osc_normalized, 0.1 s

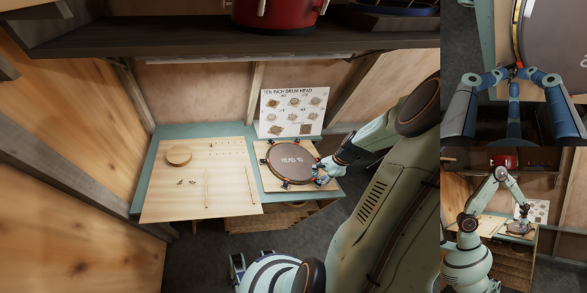R 341 -302 72, 0 1 -100, 88 -47 0, 18, tips 0 -18 147, 14 7 146, -14 9 146. Base. Head -5 50. Camera 49 203 708, 64 -6 -77, -9 -100 0

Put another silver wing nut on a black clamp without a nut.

[0.012, -0.002, 0.001, 0.000, 0.000, 0.000, 0.36, 0.000, -0.013, 0.000, 0.012, 0.007, -0.001, -0.013, 0.007, 0.003, 0.000, 0.000, 0.000, 0.000, 0.000]
